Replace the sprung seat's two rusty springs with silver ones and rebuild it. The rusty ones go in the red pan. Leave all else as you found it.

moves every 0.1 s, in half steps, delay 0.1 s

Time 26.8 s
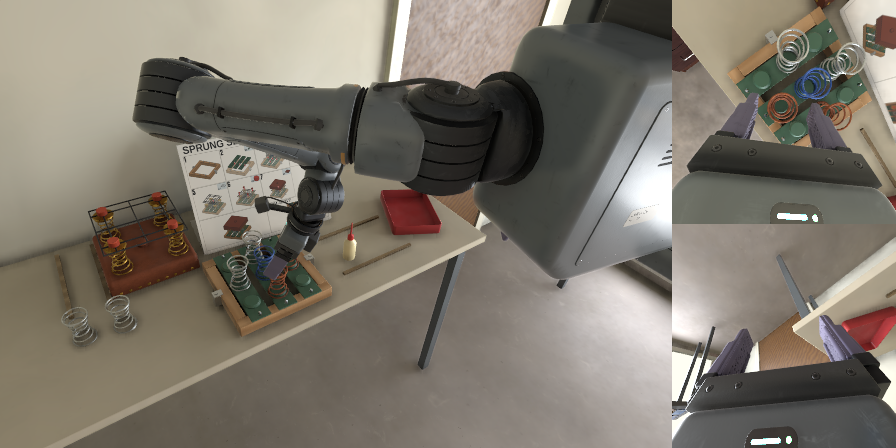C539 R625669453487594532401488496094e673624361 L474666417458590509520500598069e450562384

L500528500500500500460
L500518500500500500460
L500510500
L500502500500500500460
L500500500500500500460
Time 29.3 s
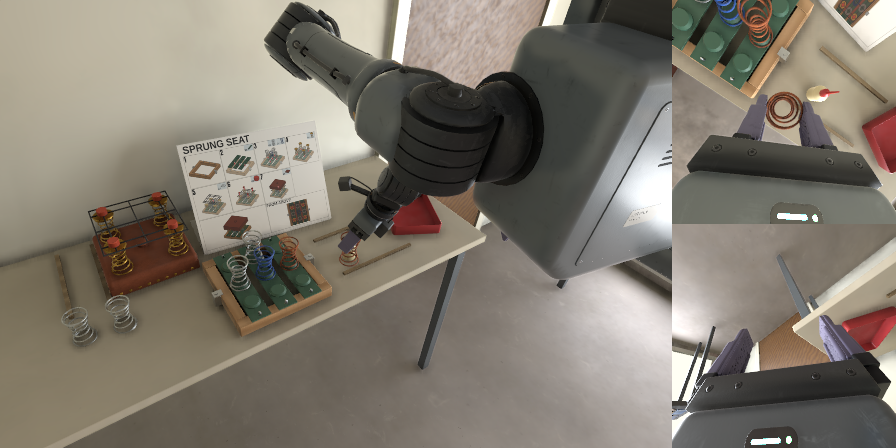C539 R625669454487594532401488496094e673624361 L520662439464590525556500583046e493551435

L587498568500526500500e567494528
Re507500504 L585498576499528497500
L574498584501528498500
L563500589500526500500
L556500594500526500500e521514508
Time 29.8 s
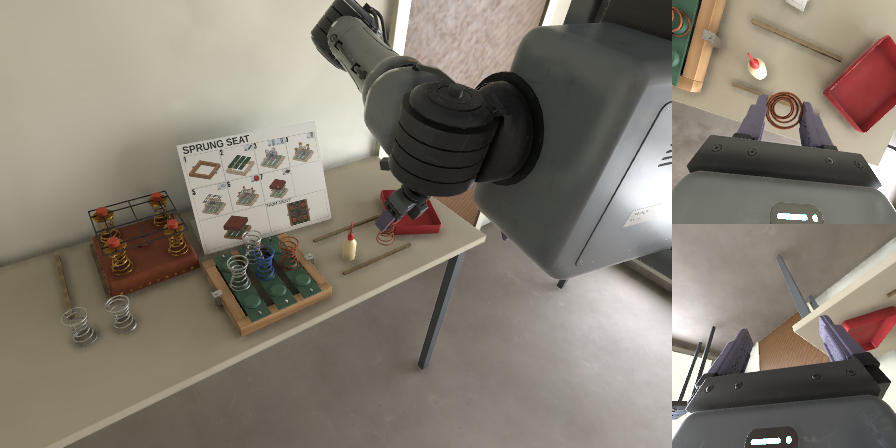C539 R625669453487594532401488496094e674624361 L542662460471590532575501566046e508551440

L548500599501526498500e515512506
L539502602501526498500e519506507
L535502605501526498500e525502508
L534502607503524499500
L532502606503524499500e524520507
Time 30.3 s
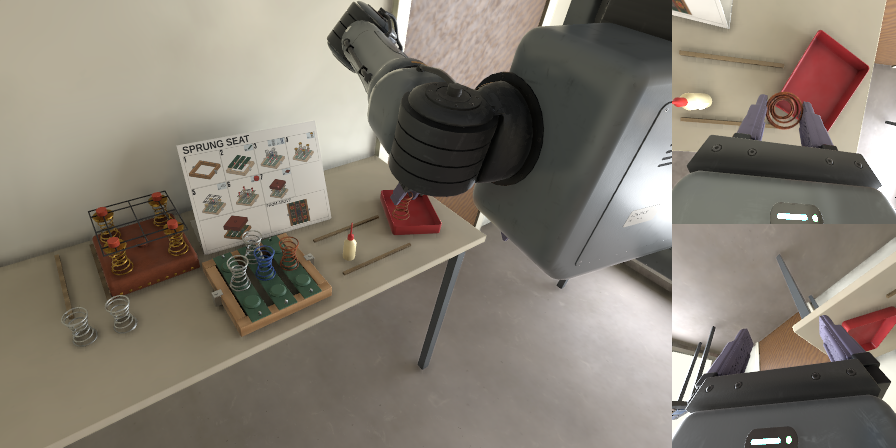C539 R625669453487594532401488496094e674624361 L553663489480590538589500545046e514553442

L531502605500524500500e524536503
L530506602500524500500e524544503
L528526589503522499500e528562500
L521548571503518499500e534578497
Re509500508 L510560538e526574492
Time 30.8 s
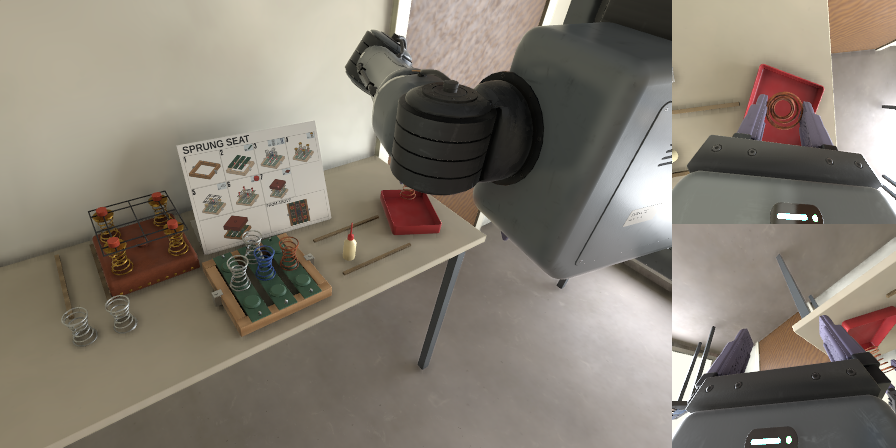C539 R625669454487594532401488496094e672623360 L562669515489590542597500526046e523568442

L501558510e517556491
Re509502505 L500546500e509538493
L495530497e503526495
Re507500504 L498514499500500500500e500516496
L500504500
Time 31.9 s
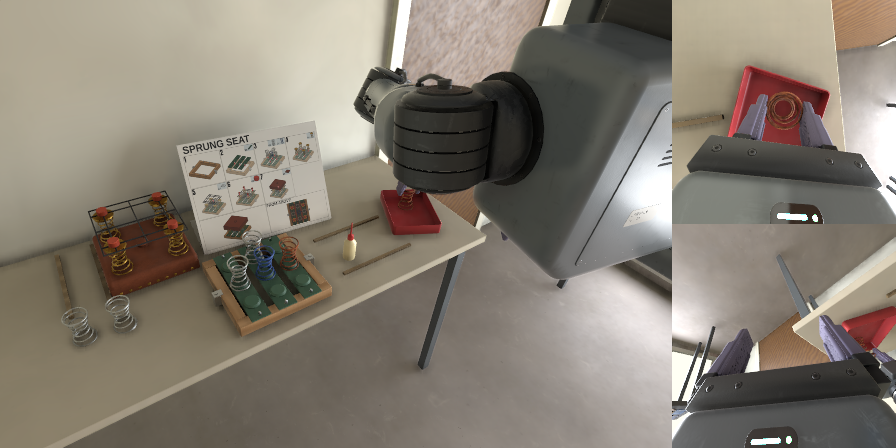C539 R625669454487594532401488496094e674624361 L562679516489590542597500525046e526578441

hold
L500500500
hold
hold
L500484500
L497468498
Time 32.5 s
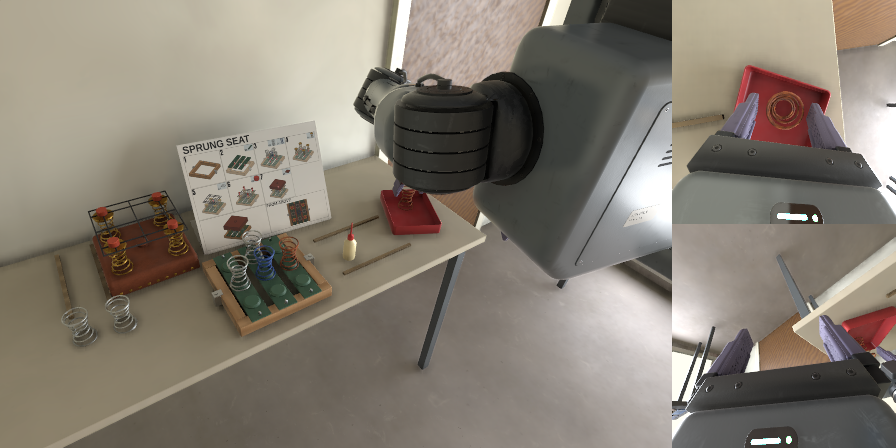C539 R625669453487594532401488496094e674624361 L562679516489590542597500525069e525577441

L480456483498492499500
L459450464495484497500
L440452448494478494500
L430458437494472494500
L428462434494470494500
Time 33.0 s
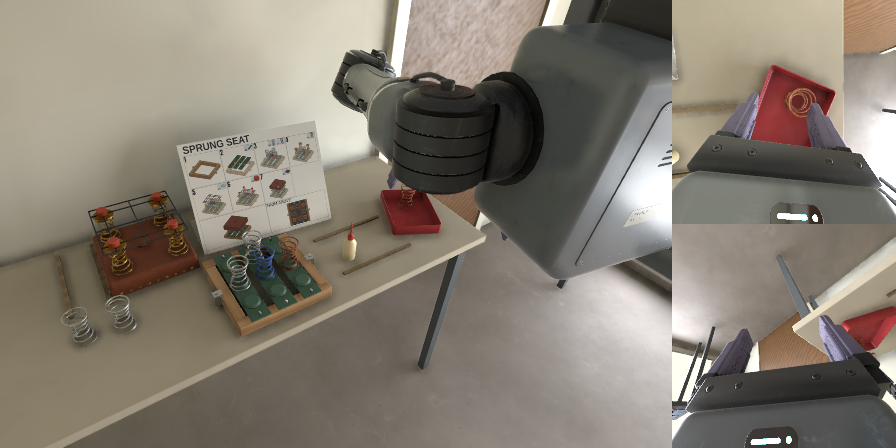C539 R625669454487594532401488496094e673624361 L552666507487591538593498538069e507568439

L428464434494472494500e424476475
L426466433494472494500e424474471
L424468432492470493500e427480466
L424474432492470493500e428478461
L421478430491470495500e436464462
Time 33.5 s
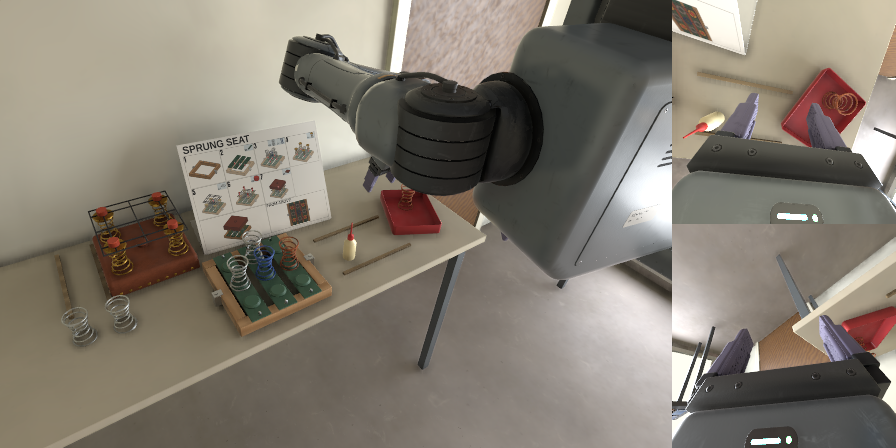C539 R625669453487594532401488496094e674624361 L532656489483594529579495562069e485562430

L422484428491470495500e439462459
Re509500508 L424488429494470494500e442460453
L422494428494470494500e440470448
L424498429492472493500e440486441
L422504428492472493500
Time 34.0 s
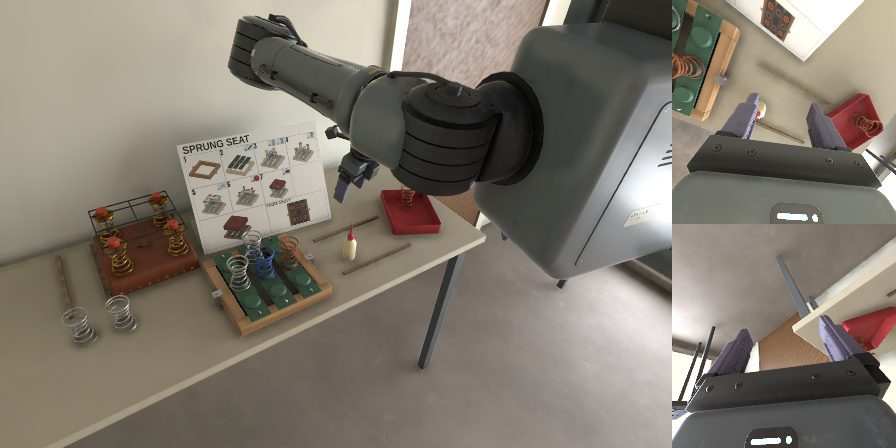C539 R625669454487594532401488496094e674624361 L510653469482597519558495582069e468553416

L425510427494470494500
L425512430493472496500
L425514430493472496500
L426514433494472494500e458502422
L433514437494476494500e465500426
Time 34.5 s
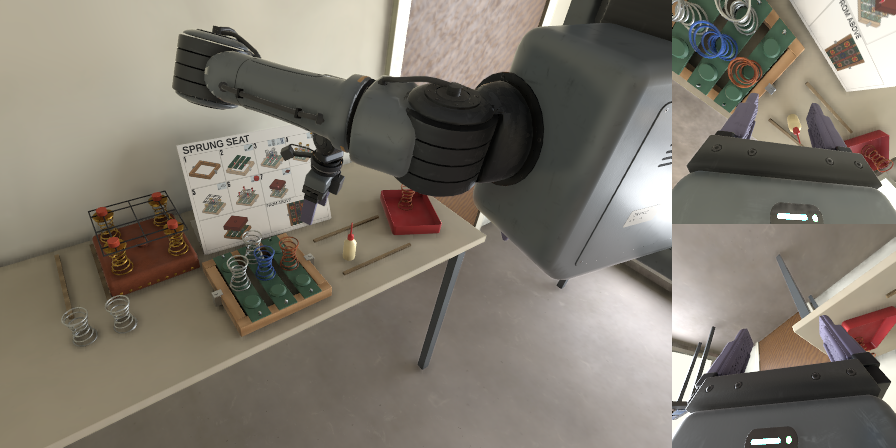C539 R625669454487594532401488496094e674624361 L489656449483598508533498594069e454555395

L449510453496482495500
L469506470497488498500
L487502487
L497502498500498500500
hold
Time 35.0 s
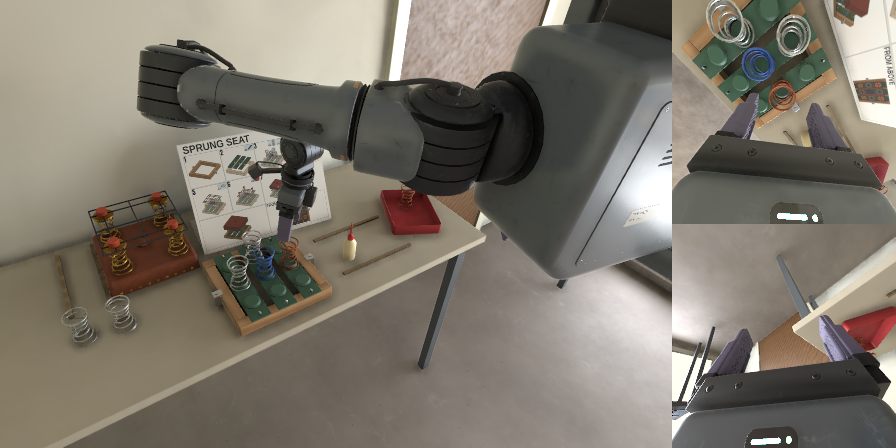C539 R625669453487594532401488496094e673624361 L479658440486599503521500598069e450555386

L500500500
L500500500
L500510500
L501522498
L501538498
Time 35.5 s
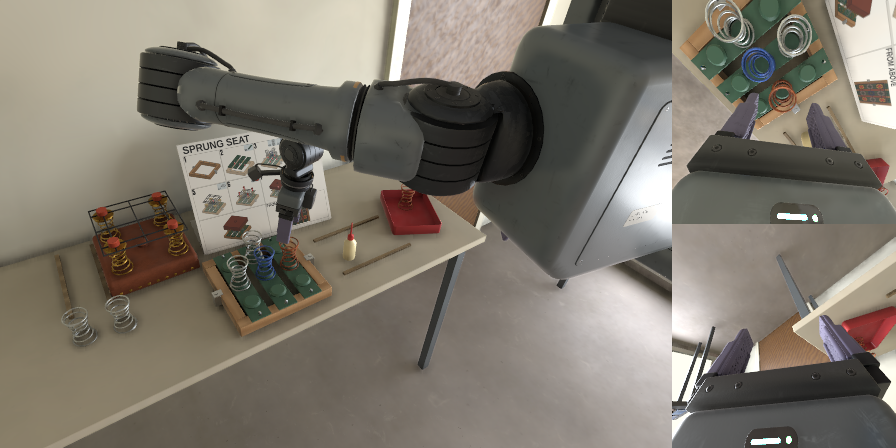C539 R625669453487594532401488496094e673624361 L479660439486599503520500598069e450557386

L501548498
L503546499
L503538499500500500460
L498528499500500500460
L500520500500500500460
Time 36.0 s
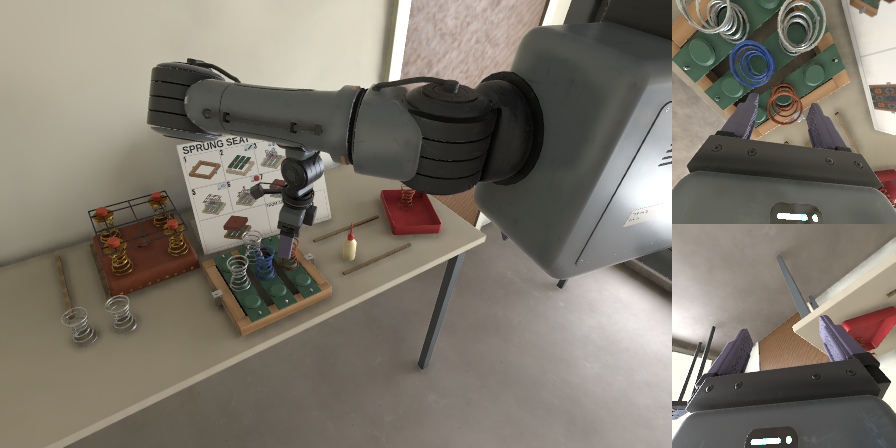C539 R625669453487594532401488496094e673624361 L479671439486599503520500598069e452562389

L500510500
L500502500500500500460
L500500500500500500460
L500500500500500500490
L500500500500500500490
L500500500500500500490
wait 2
L500482500
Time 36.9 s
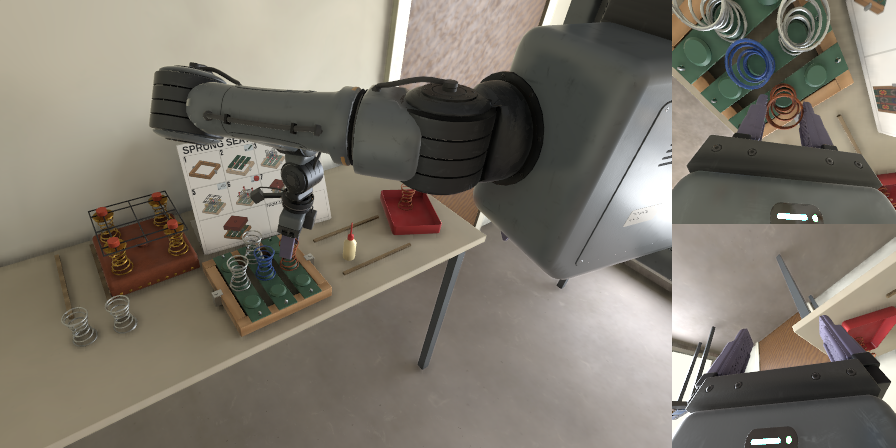C539 R625669453487594532401488496094e673624361 L479673439486599503520500598046e452563389

L504466505500502500500e497480498
L522462529500512500500e508476526
L544468554500522500500e523480556
L561480574500530500500
L569490583500534500500
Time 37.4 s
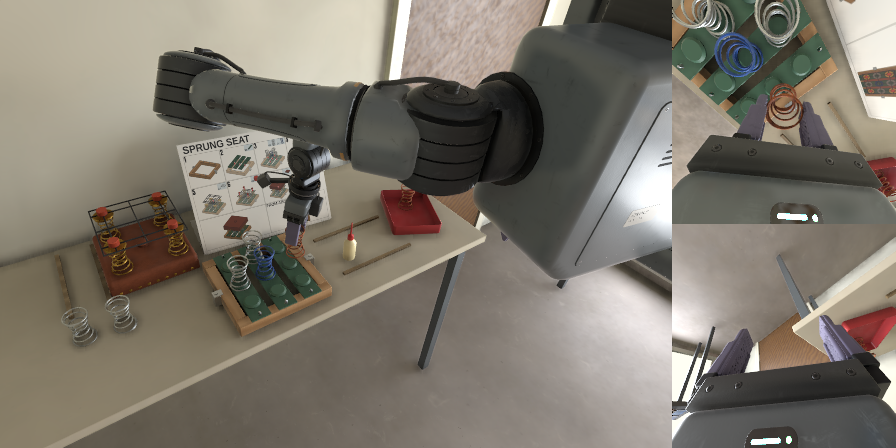C539 R625669453487594532401488496094e674624361 L486665447486599505532500595046e456558399

L575494585500534500500
L576494583500536500500
L578496579500536500500
L581496574502536501500e566498569
L590498568503536499500e569496564
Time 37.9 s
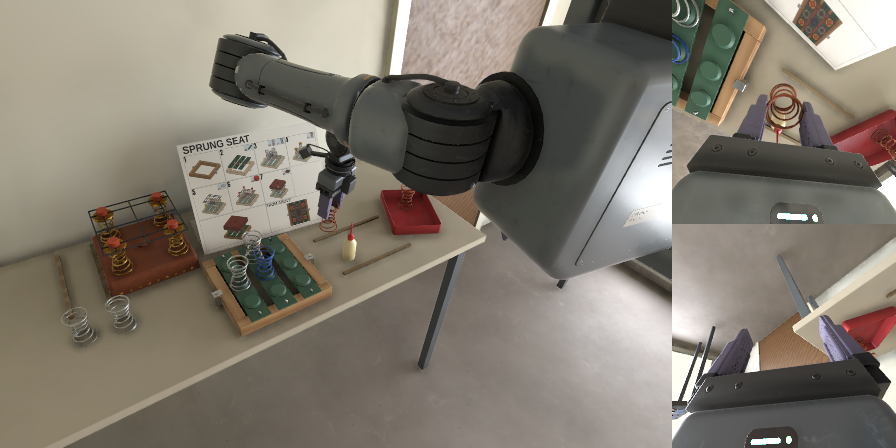C539 R625669453487594532401488496094e674624361 L507663470488599509562501579046e473559421

L593498563501536498500
L596500553500536500500
L601502546500536500500
L605502542500536500500
L606502537502536501500
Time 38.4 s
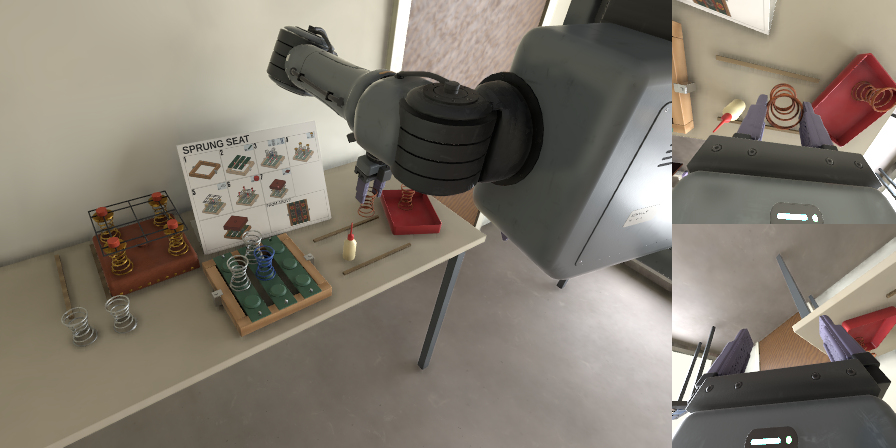C539 R625669453487594532401488496094e674624362 L534664486492599512585500552046e494561435

L607504531501534498500
L604508529501534498500e586502528
Re503498502 L589526527500530500500
L567546521502522501500
L539556509501512498500
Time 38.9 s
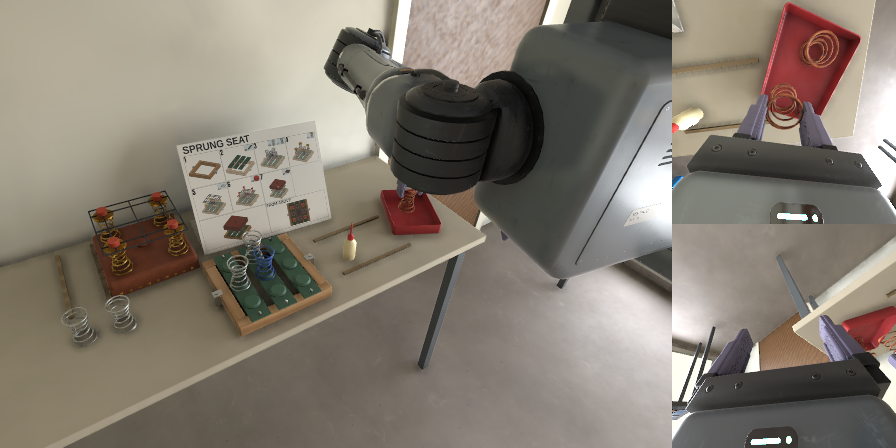C539 R625669454487594532401488496094e674624362 L561668494496599514597500523046e517565442

L511556502
L497546501
L497530501
L499512502
hold
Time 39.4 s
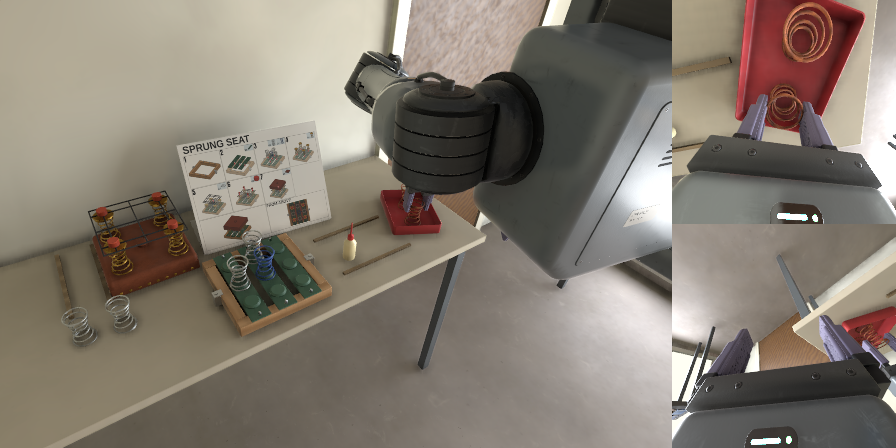C539 R625669453487594532401488496094e673624361 L564680495498599515598499520046e521572442

hold
L498502499500500500523
hold
hold
hold
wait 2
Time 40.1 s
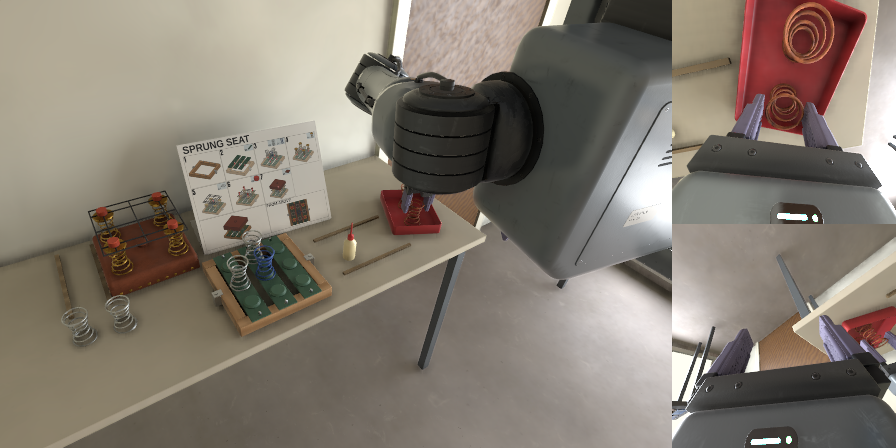C539 R625669453487594532401488496094e673624361 L564680495498599515598500520068e521572441

hold
hold
L500484500
L497466498500498500500
L470454491500494500500
L440450483498490499500
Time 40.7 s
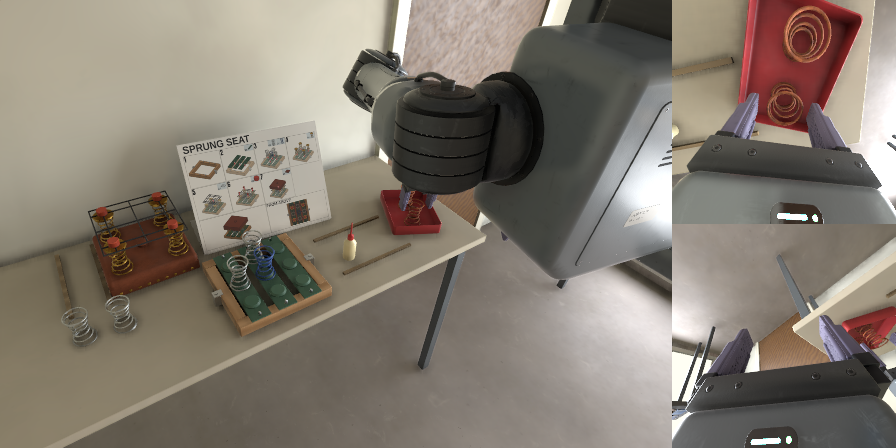C539 R625669453487594532401488496094e673624361 L563675495498599515598499521069e516568442

L418456477498486499500
L407464472498484499500
L404466470497482498500
L404466470497482498500e417466464
L404468470498484499500
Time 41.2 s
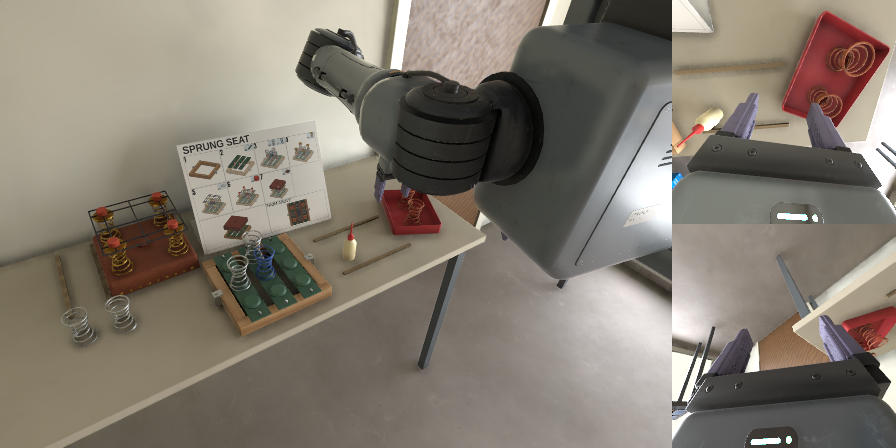C539 R625669453487594532401488496094e673624361 L539664487497599513593499536069e492559434

L402468469498482499500
L403470468497482498500
L404474466497482498500
L404478461498482499500
L405482457498482499500e437480437
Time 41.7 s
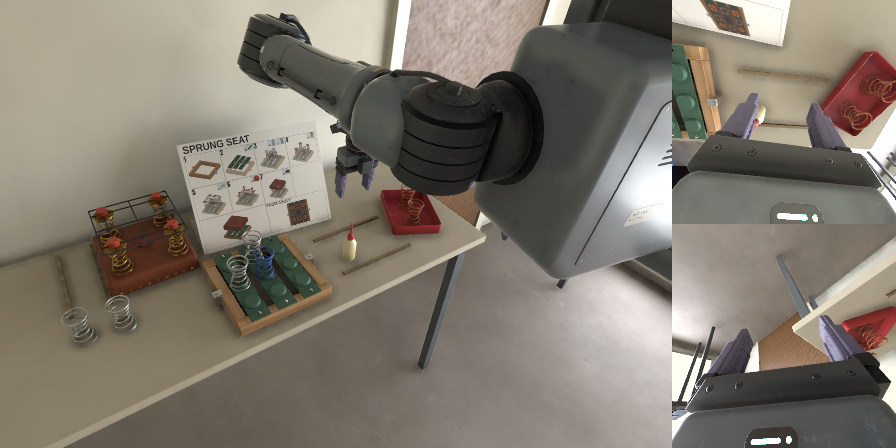C539 R625669453487594532401488496094e673624361 L512656478496599510586498551069e471553419

Re515500509 L405488453497482498500e443482436
L404492450497482498500
L408498447498484499500
L408502443498484499500
L412506441498482499500
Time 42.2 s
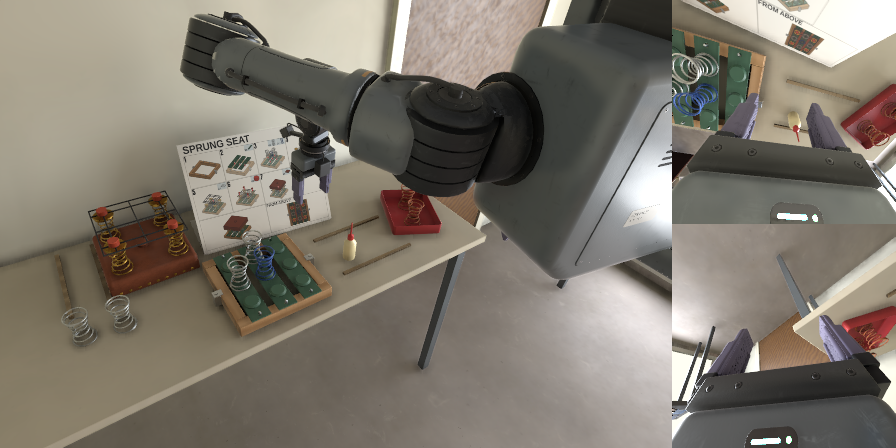C539 R625669453487594532401488496094e674624361 L486653464496600508576497565069e456551399

L415510440498482499500
L414512437498482499500e471500427
L412514436497482498500
L414512437498484499500
L416512438498484499500
